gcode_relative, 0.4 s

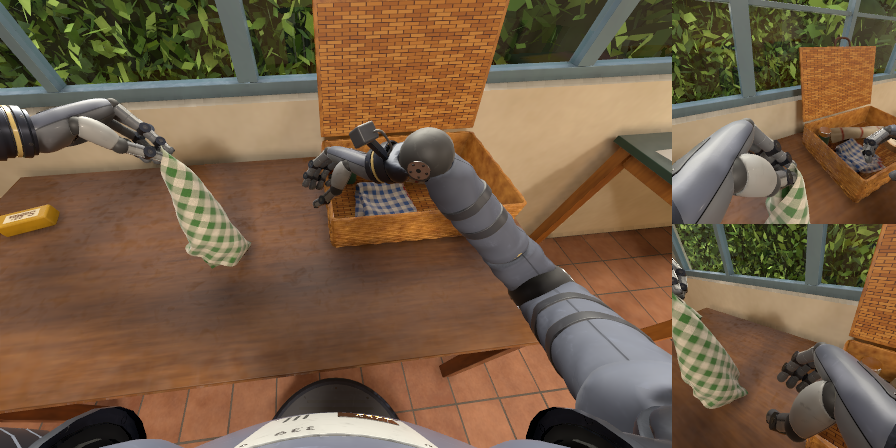R 481 43 241, -17 62 -77, 93 36 9, 36, tips 15 22 124, 21 73 125, 4 72 125, -12 73 121, -28 75 109. L 471 284 340, 11 -65 -75, -98 4 -18, 0, tips 15 -40 126, 22 -53 126, 4 -53 127, -12 -47 122, -28 -49 109. Base. Head 0 52. Camera 125 0 595, 62 0 -79, 0 -100 0

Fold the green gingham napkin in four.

T1 G91 G1 X0.0 Y0.0 Z0.0 A0.0 B0.0 C0.0 S35.7
T2 G91 G1 X-5.6 Y-13.1 Z4.6 A-1.0 B0.5 C-1.2 S0.0
